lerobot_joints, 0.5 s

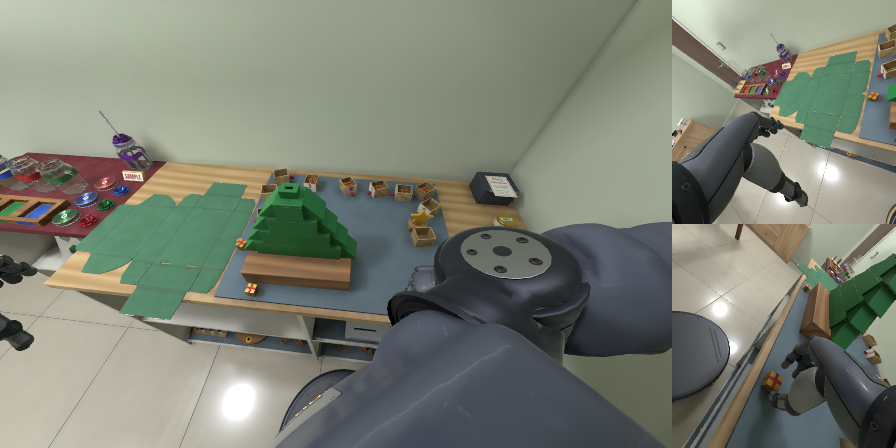R joints 66 135 -130 140 113 -17 -82, 126 -350 58, 0 0 -100, 76 65 0, 25, tips 15 19 125, 15 74 125, 6 44 74, -10 40 66, -21 39 59. L joints 112 56 -90 130 76 -86 74, 460 180 332, 0 0 -100, -100 0 0, 96, tips 15 12 123, 21 -106 124, 4 -106 125, -13 -107 122, -28 -104 102. Torso joints 751. Base. Head -42 50. Camera 108 -51 618, 48 -43 -77, -67 -74 0
{"right_j1.pos": 65.9, "right_j2.pos": 135.3, "right_j3.pos": -129.6, "right_j4.pos": 139.7, "right_j5.pos": 113.4, "right_j6.pos": -16.6, "right_j7.pos": -82.3, "right_grip.pos": 26, "right_thumb_x.pos": 15.0, "right_thumb_y.pos": 19.1, "right_thumb_z.pos": 124.6, "right_index_x.pos": 15.3, "right_index_y.pos": 74.3, "right_index_z.pos": 125.1, "right_middle_x.pos": 6.2, "right_middle_y.pos": 43.6, "right_middle_z.pos": 74.4, "right_ring_x.pos": -9.6, "right_ring_y.pos": 40.4, "right_ring_z.pos": 65.7, "right_little_x.pos": -21.4, "right_little_y.pos": 39.1, "right_little_z.pos": 59.1, "left_j1.pos": 112.3, "left_j2.pos": 55.9, "left_j3.pos": -90.2, "left_j4.pos": 129.6, "left_j5.pos": 75.8, "left_j6.pos": -85.8, "left_j7.pos": 74.3, "left_grip.pos": 100, "left_thumb_x.pos": 15.1, "left_thumb_y.pos": 12.0, "left_thumb_z.pos": 123.1, "left_index_x.pos": 21.1, "left_index_y.pos": -105.7, "left_index_z.pos": 124.2, "left_middle_x.pos": 4.0, "left_middle_y.pos": -106.2, "left_middle_z.pos": 125.3, "left_ring_x.pos": -12.5, "left_ring_y.pos": -106.9, "left_ring_z.pos": 121.5, "left_little_x.pos": -28.1, "left_little_y.pos": -104.4, "left_little_z.pos": 102.2, "t1.pos": 751.1, "forward.pos": 0.0, "left.pos": 0.0, "turn_left.pos": 0.0, "pan.pos": -41.8, "tilt.pos": 49.9}

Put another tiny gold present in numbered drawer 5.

{"right_j1.pos": 68.0, "right_j2.pos": 131.9, "right_j3.pos": -133.9, "right_j4.pos": 137.4, "right_j5.pos": 111.9, "right_j6.pos": -13.8, "right_j7.pos": -82.5, "right_grip.pos": 26, "right_thumb_x.pos": 14.8, "right_thumb_y.pos": 19.2, "right_thumb_z.pos": 123.8, "right_index_x.pos": 15.2, "right_index_y.pos": 74.4, "right_index_z.pos": 125.1, "right_middle_x.pos": 6.2, "right_middle_y.pos": 43.5, "right_middle_z.pos": 74.2, "right_ring_x.pos": -9.7, "right_ring_y.pos": 40.4, "right_ring_z.pos": 65.0, "right_little_x.pos": -21.3, "right_little_y.pos": 39.1, "right_little_z.pos": 59.2, "left_j1.pos": 112.3, "left_j2.pos": 55.9, "left_j3.pos": -90.2, "left_j4.pos": 129.6, "left_j5.pos": 75.7, "left_j6.pos": -85.8, "left_j7.pos": 74.3, "left_grip.pos": 100, "left_thumb_x.pos": 15.1, "left_thumb_y.pos": 12.0, "left_thumb_z.pos": 123.1, "left_index_x.pos": 21.1, "left_index_y.pos": -105.7, "left_index_z.pos": 124.2, "left_middle_x.pos": 4.0, "left_middle_y.pos": -106.2, "left_middle_z.pos": 125.3, "left_ring_x.pos": -12.5, "left_ring_y.pos": -106.9, "left_ring_z.pos": 121.5, "left_little_x.pos": -28.1, "left_little_y.pos": -104.4, "left_little_z.pos": 102.2, "t1.pos": 751.1, "forward.pos": 0.0, "left.pos": 0.0, "turn_left.pos": 0.0, "pan.pos": -41.8, "tilt.pos": 49.9}
